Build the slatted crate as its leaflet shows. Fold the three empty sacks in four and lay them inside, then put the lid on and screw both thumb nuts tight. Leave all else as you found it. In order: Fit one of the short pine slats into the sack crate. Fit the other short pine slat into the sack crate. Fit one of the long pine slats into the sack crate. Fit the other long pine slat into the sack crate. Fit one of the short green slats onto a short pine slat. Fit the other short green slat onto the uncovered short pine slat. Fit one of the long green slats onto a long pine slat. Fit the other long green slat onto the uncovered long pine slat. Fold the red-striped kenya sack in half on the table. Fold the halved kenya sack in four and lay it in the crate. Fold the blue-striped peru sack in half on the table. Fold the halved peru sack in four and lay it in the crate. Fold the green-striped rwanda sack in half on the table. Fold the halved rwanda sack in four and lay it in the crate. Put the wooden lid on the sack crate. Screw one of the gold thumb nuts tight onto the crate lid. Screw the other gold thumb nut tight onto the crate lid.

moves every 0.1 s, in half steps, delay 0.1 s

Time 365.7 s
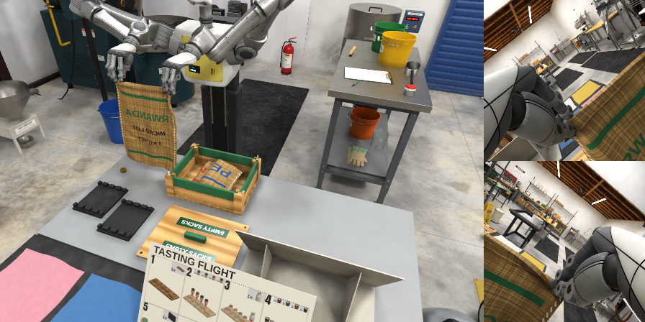C537 R389621536483585450473447420000t518545634i525550634m507556637r488551632e336574644 L439622516477590464550543575000t517457634i526444636m506448636r488448632e545550591

R501448486497500500500t507545472 L503448492491488505500t507454472e462522458
R501448486497500500500t507545472 L505446491491488505500t507454472e461524455
R501450486494500501500t507545472 L502446491491488505500t507454472e460524454
R503448487t507545472 L502446491491488505500t507454472e458526450
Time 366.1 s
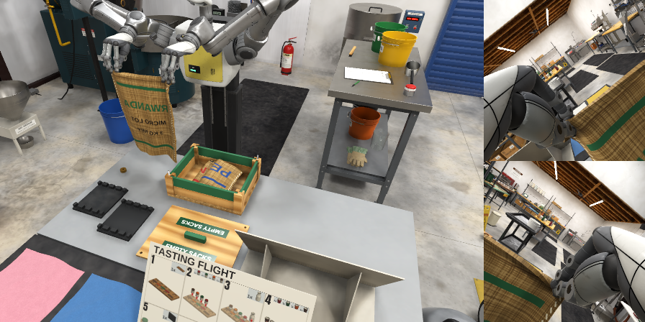C537 R389611533483584448473445421000t518545634i525550634m507556637r488551632e338570646 L440612514476587457543549576000t517457634i526443636m506448636r488448632e548550592

R501452488497500500500t507545472 L502448491489490504500t507454472e456526449
R501454488497500500500t507545472 L503452492489490504500t507454472e456526449
R502462491t507545472 L502462494492492504500t507454472e452524450
R502474494t507545472 L502472497495494504500t507454472
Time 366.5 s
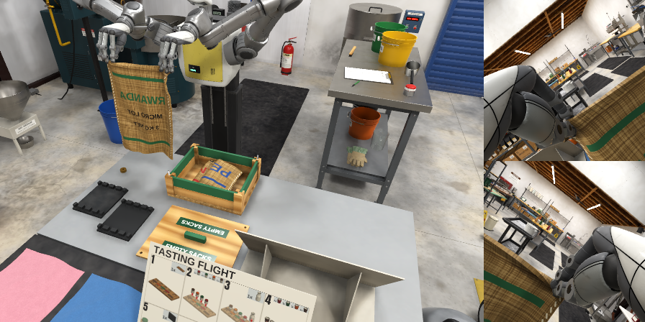C537 R388600529482582446474443422000t518545634i525550634m507556637r488551632e340566647 L440600511477583449535556575000t517457634i526443636m506448636r488448632e549552590

R503486500t507545472 L503482500t507454472
Rt507545472 L500492503499498502500t507454473
Rt507545472 Lt507454473
Rt507545472 Lt507454472
